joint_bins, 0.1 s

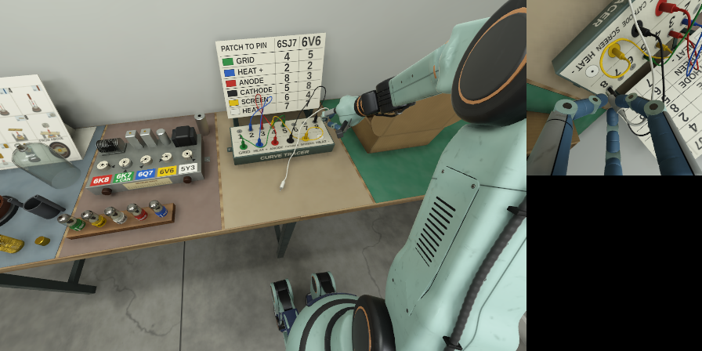R joints 24 19 105 67 33 -101, 566 -133 143, 61 22 -76, 69 32 65, 13, tips 0 -19 146, 12 4 145, -12 4 145. Torso joints 205. Base. Head -10 56. Camera 46 198 621, 55 -10 -83, -17 -98 0

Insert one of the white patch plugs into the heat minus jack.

128 130 129 132 126 123 0 128 128 128 128 128 128 128 128 128 128 128 128 128 128 128
